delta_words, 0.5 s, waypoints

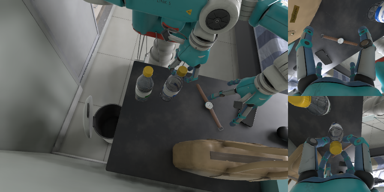R 170 388 266, 1 100 0, 93 0 35, 45, tips 0 -29 123, 31 0 123, 0 30 123, -31 0 123. L 342 419 173, 0 100 0, -98 0 18, 126, tips 0 73 123, 73 0 123, 0 -73 123, -73 0 123. Camera 1348, 10 91 40, 99 -11 0

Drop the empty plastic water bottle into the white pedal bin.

R down 10 near 1 tipaway 0 close 16t500510500i493500500m500493500r507500500 L right 0 tipaway 0
